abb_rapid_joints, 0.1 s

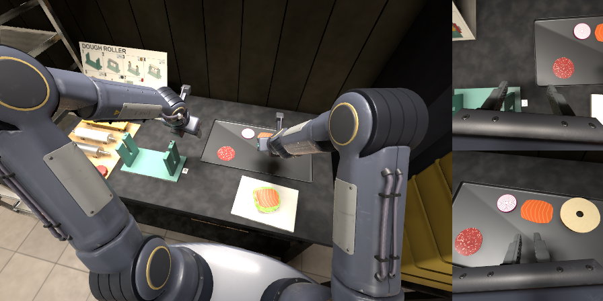R joints -32 54 -18 101 53 -7 128, 582 -20 91, 58 17 -79, 28 -96 0, 21. L joints 11 21 9 112 131 -29 25, 501 264 179, 40 3 -91, -11 -99 -8, 69. Torso joints 494. Base. Camera 44 18 748, 58 14 -81, 24 -97 0
T_ROB_R: MoveAbsJ [-31.6,54.4,-18.4,100.5,53.0,-7.0,127.8], vmax, fine, tool0;
T_ROB_R: g_MoveTo 21.0;
T_ROB_L: MoveAbsJ [10.8,21.1,8.8,112.1,130.9,-29.3,25.3], vmax, fine, tool0;
T_ROB_L: g_MoveTo 68.7;
Set_torso [493.7];
Set_base [0.0,0.0,0.0];

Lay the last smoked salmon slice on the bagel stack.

T_ROB_R: MoveAbsJ [-32.8,59.4,-21.5,94.2,55.4,-3.5,127.7], vmax, fine, tool0;
Set_base [-0.1,-0.1,0.0];
